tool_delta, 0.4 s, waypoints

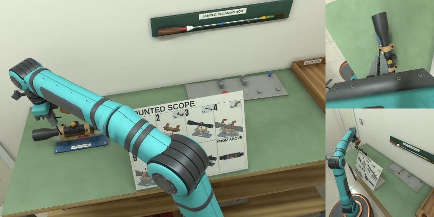R -453 727 663, 0 100 0, -13 0 99, 4. Base. Camera 1757, -5 72 70, 100 7 0

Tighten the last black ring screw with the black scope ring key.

R500500492500500453501 B500500500
